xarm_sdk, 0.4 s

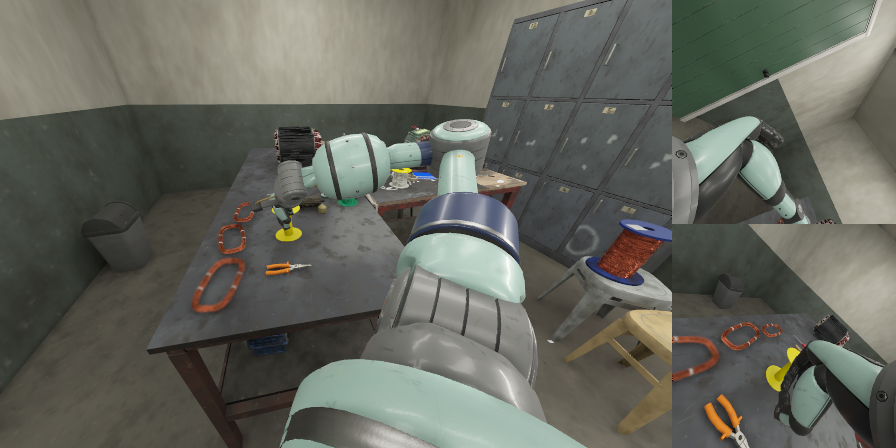R 465 -511 168, 8 -18 -98, 81 -56 17, 0, tips 18 37 107, 19 52 108, 6 43 74, -10 40 66. L 469 66 294, 37 -91 17, -93 -36 10, 96, tips 15 12 123, 21 -106 124, 4 -106 125, -13 -107 122. Camera 87 -80 500, 38 -77 -51, -90 -44 1
right.set_servo_cartesian([464.5, -510.8, 167.8, 170.4, 5.9, 54.4])
right.set_gripper_position(0)
right.move_thumb(17.7, 37.0, 106.6)
right.move_index(19.3, 51.6, 108.4)
right.move_middle(6.3, 43.4, 74.1)
right.move_ring(-9.8, 39.8, 66.2)
left.set_servo_cartesian([469.4, 66.4, 293.7, 31.3, -78.4, 80.4])
left.set_gripper_position(850)
left.move_thumb(15.0, 12.0, 123.1)
left.move_index(21.1, -105.6, 124.2)
left.move_middle(4.0, -106.2, 125.3)
left.move_ring(-12.6, -106.9, 121.5)

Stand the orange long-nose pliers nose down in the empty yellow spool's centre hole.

right.set_servo_cartesian([470.9, -505.2, 156.5, 173.5, 11.2, 50.0])
right.set_gripper_position(149)
right.move_thumb(16.6, 23.7, 107.8)
right.move_index(16.3, 71.1, 108.1)
right.move_middle(6.2, 43.7, 74.0)
right.move_ring(-9.8, 39.8, 66.3)
left.set_servo_cartesian([469.6, 65.8, 293.7, 31.1, -78.4, 80.5])
